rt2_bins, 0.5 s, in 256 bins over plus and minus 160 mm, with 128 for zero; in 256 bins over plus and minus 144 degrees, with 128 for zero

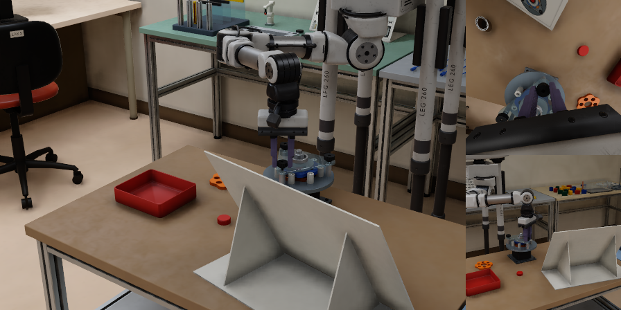R 722 34 925, 0 1 -100, 50 -86 -1, 24. Base. Camera 2000 778 1591, -75 -52 -40, -56 83 -1

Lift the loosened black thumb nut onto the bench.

0 99 165 152 128 128 113 255 128 128 128
